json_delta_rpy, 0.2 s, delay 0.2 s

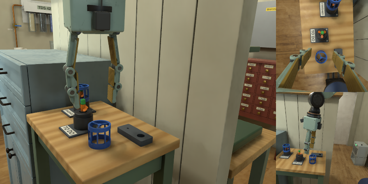R 901 264 127, 12 -6 -99, -19 -98 3, 82. Camera 434 516 276, 74 -63 -25, -64 -77 4

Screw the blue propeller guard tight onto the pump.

{"arm": {"position": {"x": -7.0, "y": 0.7, "z": -10.4}, "rotation": {"roll": 0.8, "pitch": 1.9, "yaw": 5.0}}}
